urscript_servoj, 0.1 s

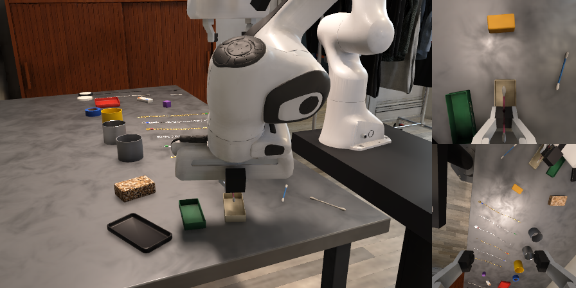R joints 4 -15 15 131 6 62 88, 504 -196 295, 1 3 -100, 95 31 2, 80. L joints 16 30 13 114 32 37 73, 584 29 50, -13 -41 -90, -95 30 0, 1. Camera 825 639 367, -31 -89 -34, -94 33 -1
servoj([0.0686, -0.2617, 0.2609, 2.2909, 0.1008, 1.0839, 1.5295]) # right
rq_move(0) # right
servoj([0.2823, 0.5299, 0.2240, 1.9820, 0.5626, 0.6440, 1.2785]) # left
rq_move(252) # left

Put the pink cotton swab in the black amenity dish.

servoj([0.2857, 0.5331, 0.2071, 1.9491, 0.5621, 0.6543, 1.3253]) # left
rq_move(255) # left
